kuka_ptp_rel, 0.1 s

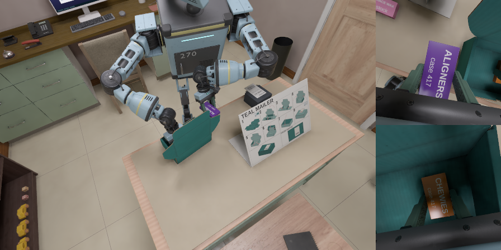R joints 104 42 -112 100 65 -49 42, 526 -198 27, 28 15 -95, 45 -89 0, 44. L joints 102 9 -96 112 64 -99 132, 392 0 136, 29 15 -95, 48 -88 0, 57. Torso joints 442. Base. Camera 1071 -164 917, -61 3 -79, 17 98 -10

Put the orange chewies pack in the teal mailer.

R: GRIP(54.9)
L: GRIP(54.3)
